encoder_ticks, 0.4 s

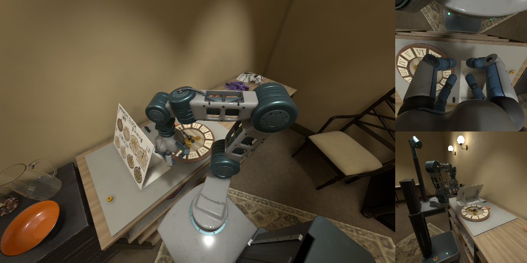R joints 62 -104 -24 127 2 76 -9, 300 -9 1068, 1 -1 -100, 66 75 0, 37, tips 0 -28 157, 29 0 157, 0 28 157, -28 0 158. Torso joints 590. Base. Head -41 48. Camera -1 111 1566, 51 -43 -74, -65 -76 0
2758,865,1779,3496,2071,2916,1943,37,0,-28,157,29,0,157,0,28,157,-28,0,158,590,0,0,2048,1586,2594

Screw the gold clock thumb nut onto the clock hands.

2617,809,1878,3426,2051,2889,2102,37,0,-28,157,29,0,157,0,28,157,-28,0,157,590,0,0,2048,1586,2594
